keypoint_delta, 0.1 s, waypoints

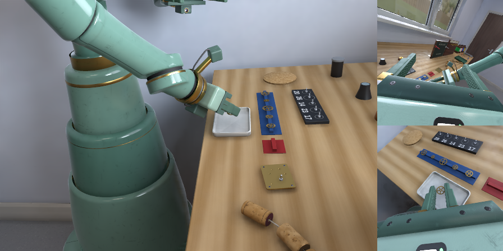R 60 359 720, 61 64 47, 62 -1 -79, 21. L 20 137 878, 49 -1 -87, -86 -15 -48, 110. Camera 401, -5 48 88, 100 10 0

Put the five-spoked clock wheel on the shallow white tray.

R500501501502501497497501504 L500500501499500499500499498
